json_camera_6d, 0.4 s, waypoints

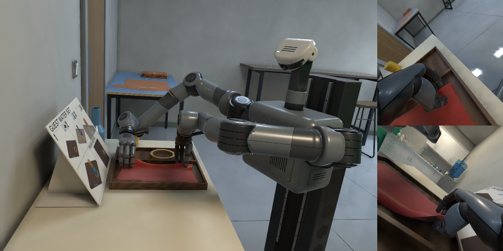R -238 157 1199, -1 99 -15, 18 -15 -97, 23, tips 17 28 123, 25 67 124, 6 67 125, -14 65 121. L -15 159 1261, -5 99 11, 16 12 -98, 21, tips 17 -28 123, 25 -66 124, 6 -63 123, -14 -65 121. Base. Camera 543, 9 -96 -28
{"right": {"position": [-0.238, 0.157, 1.199], "rotation": [0.984, 0.036, 0.173, 0.176, -0.146, -0.973], "gripper": 0.023, "thumb": [0.017, 0.028, 0.123], "index": [0.025, 0.067, 0.124], "middle": [0.006, 0.067, 0.125], "ring": [-0.014, 0.065, 0.121]}, "left": {"position": [-0.015, 0.159, 1.261], "rotation": [0.986, 0.033, 0.164, 0.159, 0.117, -0.980], "gripper": 0.021, "thumb": [0.017, -0.028, 0.123], "index": [0.025, -0.066, 0.124], "middle": [0.006, -0.063, 0.123], "ring": [-0.014, -0.065, 0.121]}, "base": [0.000, 0.000, 0.000]}

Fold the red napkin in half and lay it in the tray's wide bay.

{"right": {"position": [-0.238, 0.151, 1.200], "rotation": [0.984, 0.035, 0.173, 0.176, -0.147, -0.973], "gripper": 0.030, "thumb": [0.017, 0.021, 0.123], "index": [0.026, 0.072, 0.124], "middle": [0.006, 0.072, 0.124], "ring": [-0.015, 0.072, 0.121]}, "left": {"position": [-0.015, 0.154, 1.260], "rotation": [0.986, 0.032, 0.164, 0.159, 0.122, -0.980], "gripper": 0.030, "thumb": [0.017, -0.023, 0.123], "index": [0.026, -0.071, 0.125], "middle": [0.006, -0.076, 0.125], "ring": [-0.015, -0.071, 0.121]}, "base": [0.000, 0.000, 0.000]}
